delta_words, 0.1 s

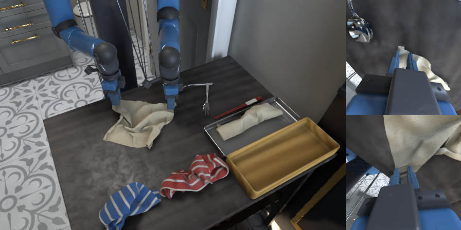R -231 767 744, 0 100 0, -9 0 -100, 22. L -14 772 724, 0 100 0, 13 0 -99, 22. Base. Camera 790, 0 76 65, 100 1 0

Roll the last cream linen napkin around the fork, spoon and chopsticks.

R down 5 tipaway 0 L right 0 B500500500
